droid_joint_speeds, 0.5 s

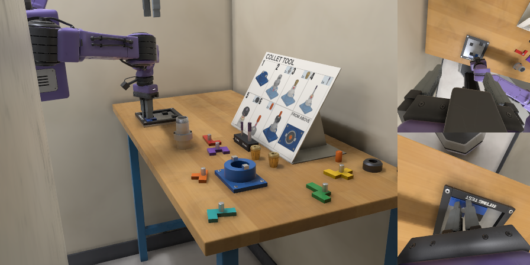R joints 82 -9 77 66 -66 -91 80, 454 133 896, 0 0 -100, -39 92 0, 12. L joints 158 6 8 75 22 -100 37, 542 240 1272, 0 0 -100, 0 -100 0, 94. Torso joints 820. Base. Camera -38 -1352 1333, 41 85 -32, 89 -44 -4

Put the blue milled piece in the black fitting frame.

[0.00, 0.01, 0.00, 0.01, 0.00, 0.01, 0.00, 0.71, 0.00, 0.00, 0.00, 0.00, 0.00, 0.00, 0.00, 0.00, 0.000, 0.000, 0.000, 0.000]
